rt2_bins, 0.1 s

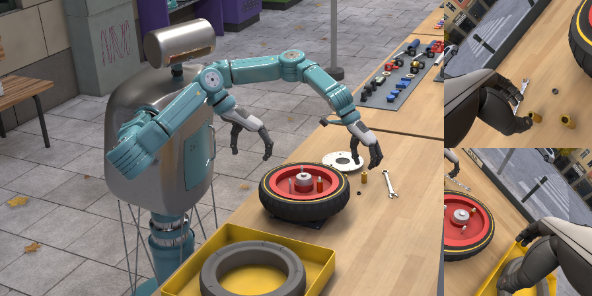R 447 -263 272, -1 0 -100, 100 0 -1, 75, tips 15 2 124, 21 92 125, 4 92 125. L 676 122 74, 1 0 -100, -94 34 -1, 34, tips 15 -23 124, 21 -71 125, 4 -71 125. Base. Camera 1018 -1639 1020, -39 81 -44, 92 39 -8

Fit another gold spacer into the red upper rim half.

0 128 128 128 128 128 128 57 128 128 128 128 128 128 128 128 128 128 129 123 128 128 128 166 128 128 128 128 128 128 128 128 128 128 128 128
